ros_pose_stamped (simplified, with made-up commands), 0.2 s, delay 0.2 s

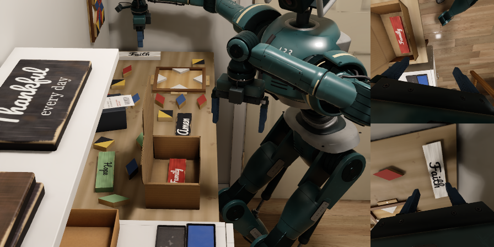R 300 -714 90, -3 -5 -100, -38 -92 5, 64. L 369 249 251, 0 -1 -100, -71 71 -1, 110. Base. Camera 964 1296 978, -34 -78 -52, -92 39 0
right_pose: {position: {x: 0.3002, y: -0.7135, z: 0.0897}, orientation: {x: 0.981, y: -0.193, z: -0.008, w: 0.025}}
right_gripper: {position: 0.0644}
left_pose: {position: {x: 0.3685, y: 0.2491, z: 0.2511}, orientation: {x: 0.383, y: -0.924, z: 0.003, w: 0.000}}
left_gripper: {position: 0.1100}
base: {forward: 0.0000, left: 0.0000, turn_left: 0.000}

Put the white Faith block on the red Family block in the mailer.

right_pose: {position: {x: 0.3016, y: -0.7169, z: 0.0886}, orientation: {x: 0.981, y: -0.192, z: -0.006, w: 0.029}}
left_pose: {position: {x: 0.3684, y: 0.2495, z: 0.2510}, orientation: {x: 0.383, y: -0.924, z: 0.003, w: 0.001}}
base: {forward: -0.0003, left: 0.0001, turn_left: 0.000}
